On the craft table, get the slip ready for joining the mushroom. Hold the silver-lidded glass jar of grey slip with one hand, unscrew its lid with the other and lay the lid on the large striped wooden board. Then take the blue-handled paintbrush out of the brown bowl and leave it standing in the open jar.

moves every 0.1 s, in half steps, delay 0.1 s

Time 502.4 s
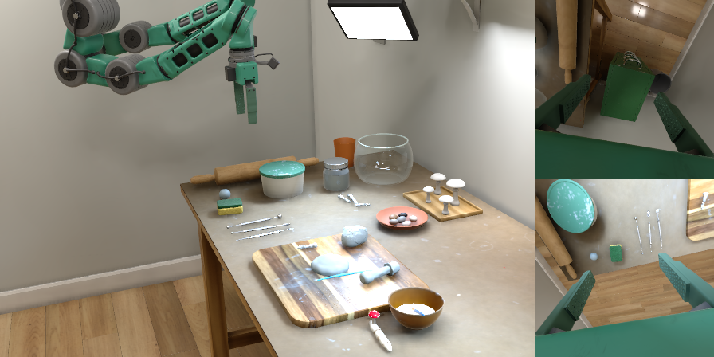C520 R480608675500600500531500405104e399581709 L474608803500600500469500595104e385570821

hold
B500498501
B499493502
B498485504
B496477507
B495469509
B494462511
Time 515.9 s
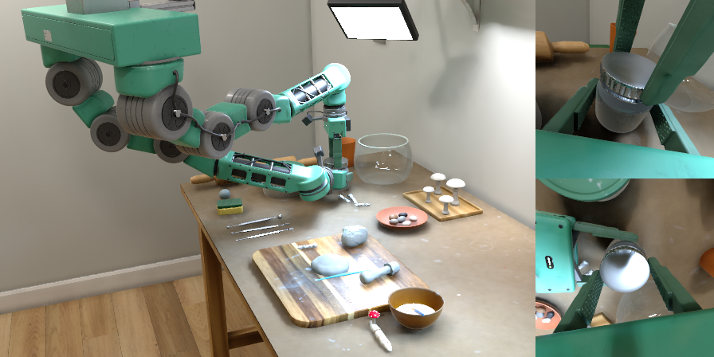C520 R541659720500600500482500598071e484594645 L542669724534525591593500464077e432621675

R501500502502384499500
R501500502502384499500
R501500502500384500500
R501500502500384500500
R501500502500384500500e501486502 Le496510501
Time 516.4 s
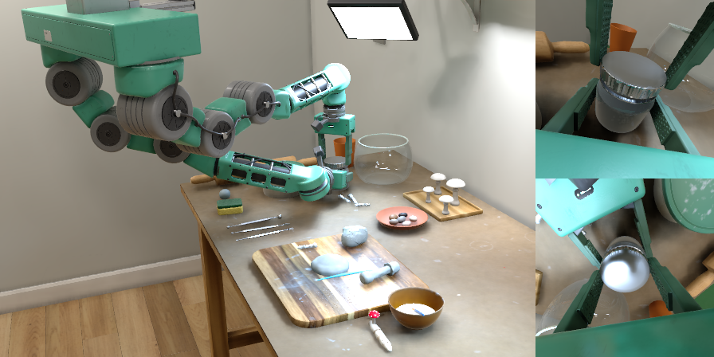C520 R541659720500600500408500540071e484590646 L542669724534525591593500465077e432621675

R500500503502384499500
R500500503502382499500
R500500503500384500500
R500500503500384500500
R500498503501392502500
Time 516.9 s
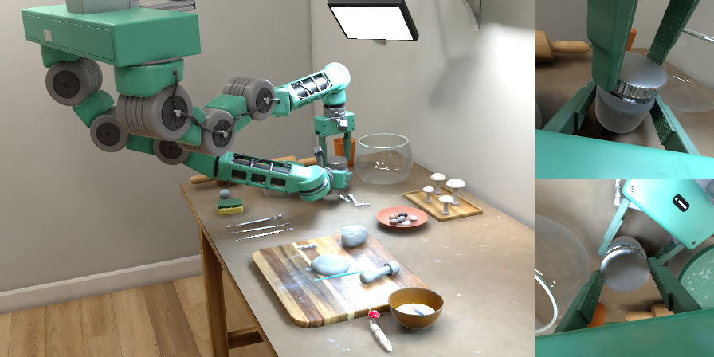C520 R541659720500600500416500445071e484588646 L542669724534525591594500465077e431622675

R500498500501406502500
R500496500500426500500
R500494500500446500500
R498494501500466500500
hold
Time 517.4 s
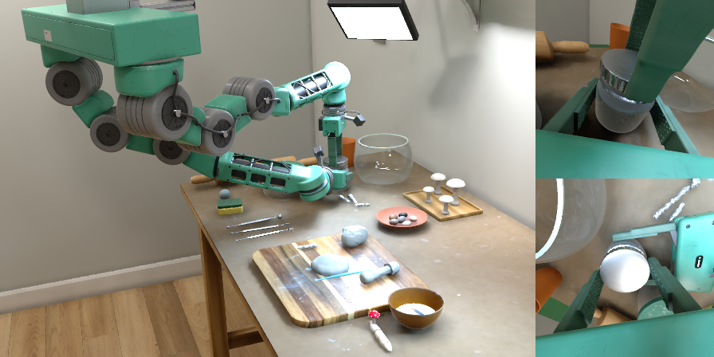C520 R541659721500600500475500403071e484588645 L542669724535525590593500464077e431622675

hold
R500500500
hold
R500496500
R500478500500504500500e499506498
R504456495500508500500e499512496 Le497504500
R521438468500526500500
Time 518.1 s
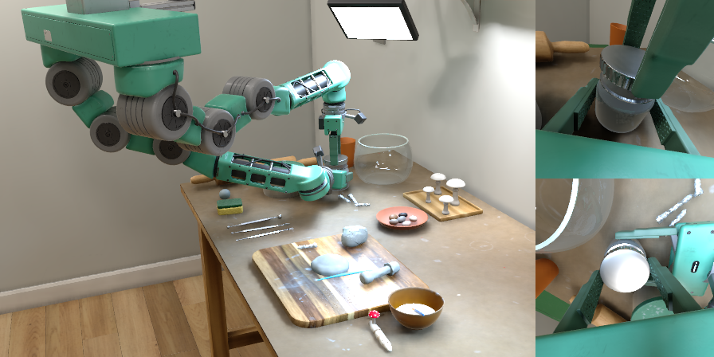C520 R541657721500600500481500402071e484588645 L542669724535525590593500464077e431622675

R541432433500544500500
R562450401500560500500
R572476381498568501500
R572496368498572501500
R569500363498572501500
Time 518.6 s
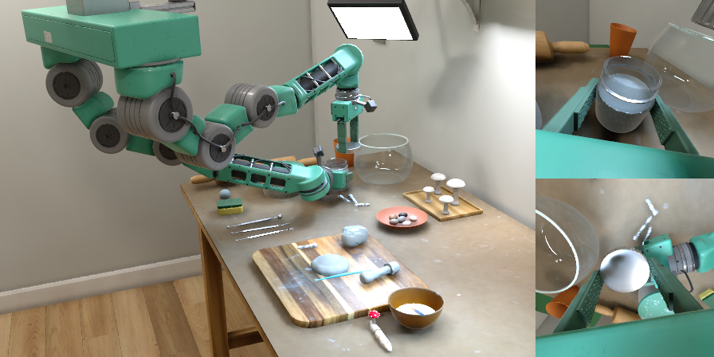C520 R551644704500600501446501416072e486591636 L542669724534525591593500464077e431623675

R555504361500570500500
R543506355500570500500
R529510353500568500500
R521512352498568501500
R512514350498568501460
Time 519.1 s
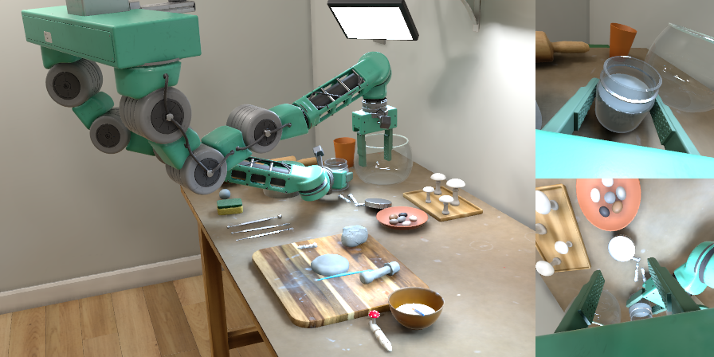C520 R564645669501600501408501462065e486601617 L542669724535525590593500464077e431622675

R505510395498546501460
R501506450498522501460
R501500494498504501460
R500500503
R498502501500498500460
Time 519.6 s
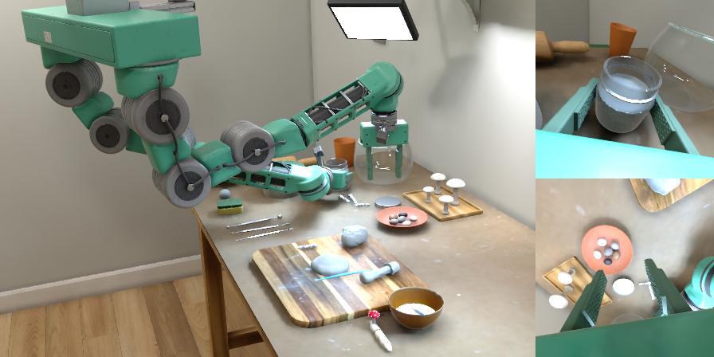C520 R565647648500600500400500494058e483606607 L542669724534525590593500464077e431622675

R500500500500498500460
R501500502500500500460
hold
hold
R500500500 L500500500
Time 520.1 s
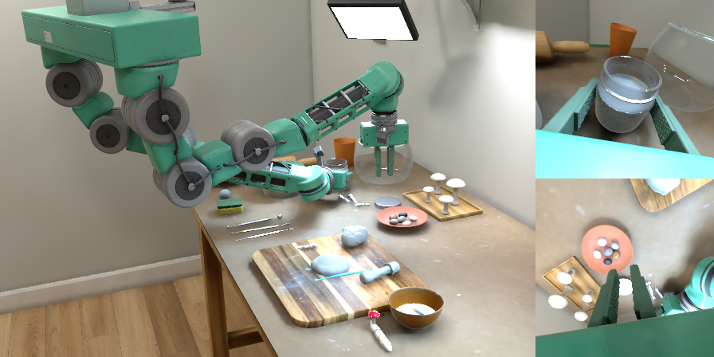C520 R565647648500600500400500494014e483606608 L542669724534525590593500464077e431622675

hold
R502498503500502500540
R504494519500514500540
R509492540500530500540
R514498567500548500540
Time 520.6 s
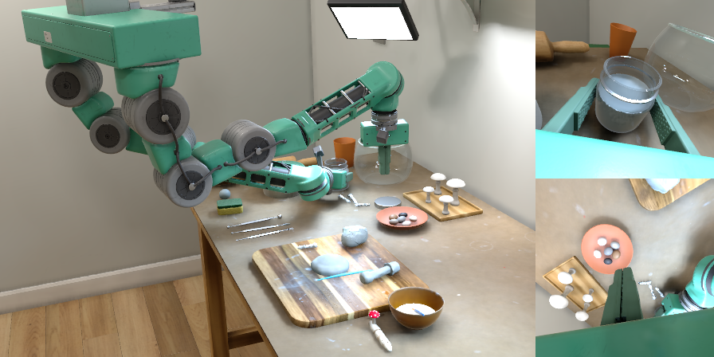C520 R566647649500600500400500497000e484606608 L542669724535525590593500464077e431623675

R518510583500560500540
R520530592500566500540
R520546589502566499540
R518560579502558499540
R514562567500550497540
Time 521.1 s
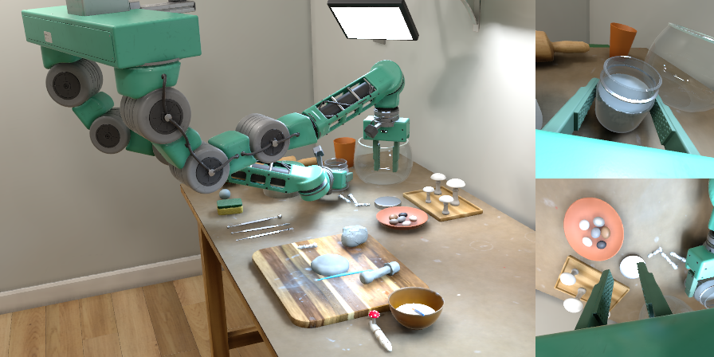C520 R570651668499600500410499544042e492606619 L542669724534525590593500464077e431623675

R511554549500536497540
R507542534502526499535
R505522516
hold
R501500502
